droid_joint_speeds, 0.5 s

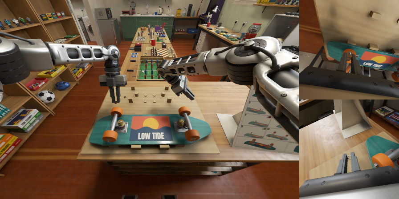R joints 96 6 -128 57 -86 108 153, 502 -223 112, -23 -73 -64, -95 31 0, 12. L joints 98 24 -114 67 -59 95 38, 466 164 123, -43 1 -90, -1 -100 0, 14. Torso joints 457. Base. Head 0 45. Camera 121 0 472, 71 0 -71, 0 -100 0

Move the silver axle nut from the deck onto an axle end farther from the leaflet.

[0.00, 0.00, 0.00, 0.00, 0.00, 0.00, 0.00, 1.00, -0.09, -0.03, -0.01, -0.05, -0.01, -0.06, 0.02, 1.00, 0.000, 0.000, 0.000, 0.000, 0.00, 0.00]
